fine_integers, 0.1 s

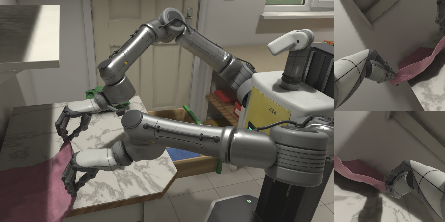R 809 -101 906, 41 1 -91, 91 4 41, 0, tips 18 47 131, 24 61 134, 7 63 135, -11 58 131. L 804 138 908, 44 -6 -90, -89 10 -44, 0, tips 18 -46 135, 24 -56 136, 6 -55 136, -11 -51 131. Base. Camera 787 743 1457, -31 -82 -49, -94 32 5
80940,-10086,90555,19488,20323,4315,0,1815,4654,13113,2397,6077,13429,692,6322,13476,-1102,5795,13116,80363,13811,90754,-18660,20924,-4916,0,1768,-4590,13506,2417,-5629,13632,630,-5529,13612,-1128,-5141,13147,0,0,0

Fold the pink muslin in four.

80768,-10076,90673,19553,20276,4275,0,1816,5652,12700,2294,5273,13127,647,5848,13253,-1104,5836,13118,80349,13825,90822,-18671,20862,-4914,0,2061,-6836,12592,2167,-4245,13084,590,-4769,13242,-1128,-5192,13142,-10,-16,1
